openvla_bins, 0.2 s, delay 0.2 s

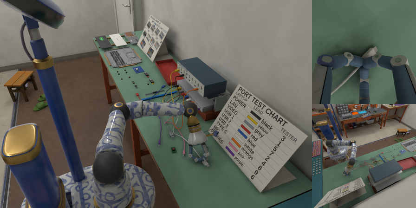R 224 269 1201, 26 96 8, -59 23 -77, 1, tips 0 -10 132, 5 3 130, -8 6 132. Base. Camera 1722, -3 -82 -57

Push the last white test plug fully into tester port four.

128 122 124 128 128 128 0 128 129 127 126 127 127 130 127 127 128 128 128
